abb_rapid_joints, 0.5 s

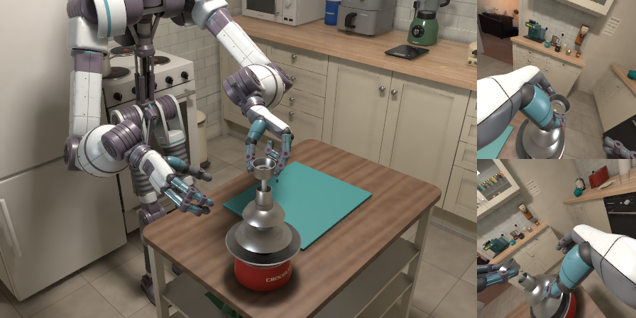R joints 23 20 9 107 36 -56 58, 760 -325 298, 55 69 -46, 78 -62 0, 100, tips 21 -3 153, 30 118 155, 6 118 155. L joints 62 9 -55 89 9 -70 107, 827 -188 337, 38 -64 -67, -86 -51 0, 28, tips 22 -24 153, 22 -88 155, 9 -56 79. Torso joints 562. Base. Camera 1543 -893 929, -66 57 -49, 66 75 -1
T_ROB_R: MoveAbsJ [22.6,19.8,9.5,106.7,36.2,-56.3,57.8], vmax, fine, tool0;
T_ROB_R: g_MoveTo 100.2;
T_ROB_R: Set_thumb [21.3,-2.5,153.1];
T_ROB_R: Set_index [29.9,118.0,154.8];
T_ROB_R: Set_middle [5.7,118.0,154.7];
T_ROB_L: MoveAbsJ [61.7,8.7,-54.7,88.6,9.4,-70.1,107.1], vmax, fine, tool0;
T_ROB_L: g_MoveTo 27.6;
T_ROB_L: Set_thumb [22.0,-23.8,153.5];
T_ROB_L: Set_index [22.1,-87.5,155.2];
T_ROB_L: Set_middle [8.9,-55.9,78.7];
Set_torso [561.9];
Set_base [0.0,0.0,0.0];

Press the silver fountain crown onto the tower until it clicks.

T_ROB_R: g_MoveTo 99.7;
T_ROB_R: Set_thumb [21.4,-1.6,153.1];
T_ROB_R: Set_index [29.9,117.5,154.8];
T_ROB_R: Set_middle [5.7,117.6,154.7];
T_ROB_L: MoveAbsJ [59.7,8.8,-55.5,87.6,6.4,-67.4,107.5], vmax, fine, tool0;
T_ROB_L: g_MoveTo 12.7;
T_ROB_L: Set_thumb [22.6,-37.3,151.1];
T_ROB_L: Set_index [24.2,-72.9,151.9];
T_ROB_L: Set_middle [9.0,-56.0,78.7];
Set_base [0.0,-0.1,0.0];
